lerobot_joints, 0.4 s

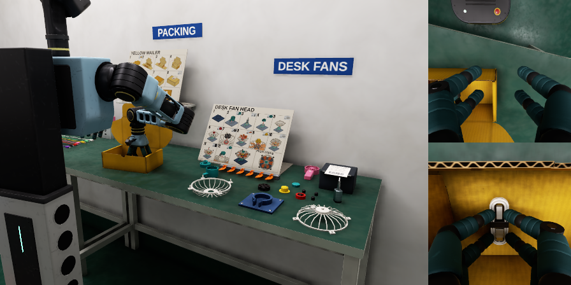R joints 56 17 -78 89 57 -90 -22, 436 -19 24, 1 -1 -100, 0 100 -1, 9, tips 19 -13 129, 19 12 129, -19 15 130, -19 -16 130. L joints 61 50 -67 137 78 -103 -8, 320 141 165, 0 0 -100, 0 100 0, 44, tips 19 30 131, 19 -30 132, -19 -30 131, -19 29 131. Torso joints 717. Base. Camera -736 -784 455, 92 32 -24, 33 -94 0
{"right_j1.pos": 56.3, "right_j2.pos": 17.4, "right_j3.pos": -78.3, "right_j4.pos": 89.1, "right_j5.pos": 57.5, "right_j6.pos": -89.9, "right_j7.pos": -21.9, "right_grip.pos": 8, "right_thumb_x.pos": 18.5, "right_thumb_y.pos": -12.9, "right_thumb_z.pos": 128.9, "right_index_x.pos": 18.6, "right_index_y.pos": 12.5, "right_index_z.pos": 128.6, "right_middle_x.pos": -18.6, "right_middle_y.pos": 15.4, "right_middle_z.pos": 130.3, "right_ring_x.pos": -18.6, "right_ring_y.pos": -15.6, "right_ring_z.pos": 129.9, "left_j1.pos": 61.4, "left_j2.pos": 50.5, "left_j3.pos": -66.7, "left_j4.pos": 137.2, "left_j5.pos": 77.9, "left_j6.pos": -103.2, "left_j7.pos": -8.2, "left_grip.pos": 40, "left_thumb_x.pos": 18.5, "left_thumb_y.pos": 30.2, "left_thumb_z.pos": 131.5, "left_index_x.pos": 18.6, "left_index_y.pos": -30.4, "left_index_z.pos": 131.5, "left_middle_x.pos": -18.6, "left_middle_y.pos": -30.2, "left_middle_z.pos": 131.2, "left_ring_x.pos": -18.6, "left_ring_y.pos": 29.4, "left_ring_z.pos": 131.4, "t1.pos": 717.5, "forward.pos": 0.0, "left.pos": 0.0, "turn_left.pos": 0.0}

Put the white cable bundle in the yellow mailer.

{"right_j1.pos": 56.0, "right_j2.pos": 17.2, "right_j3.pos": -78.6, "right_j4.pos": 88.3, "right_j5.pos": 57.1, "right_j6.pos": -89.2, "right_j7.pos": -22.2, "right_grip.pos": 26, "right_thumb_x.pos": 18.5, "right_thumb_y.pos": -26.2, "right_thumb_z.pos": 130.4, "right_index_x.pos": 18.6, "right_index_y.pos": 26.4, "right_index_z.pos": 130.2, "right_middle_x.pos": -18.6, "right_middle_y.pos": 29.0, "right_middle_z.pos": 131.5, "right_ring_x.pos": -18.6, "right_ring_y.pos": -30.1, "right_ring_z.pos": 131.1, "left_j1.pos": 61.5, "left_j2.pos": 50.4, "left_j3.pos": -66.7, "left_j4.pos": 136.9, "left_j5.pos": 78.0, "left_j6.pos": -103.2, "left_j7.pos": -8.4, "left_grip.pos": 40, "left_thumb_x.pos": 18.5, "left_thumb_y.pos": 30.4, "left_thumb_z.pos": 131.5, "left_index_x.pos": 18.6, "left_index_y.pos": -30.3, "left_index_z.pos": 131.6, "left_middle_x.pos": -18.6, "left_middle_y.pos": -30.5, "left_middle_z.pos": 131.5, "left_ring_x.pos": -18.6, "left_ring_y.pos": 29.8, "left_ring_z.pos": 131.4, "t1.pos": 717.1, "forward.pos": 0.0, "left.pos": 0.1, "turn_left.pos": 0.0}
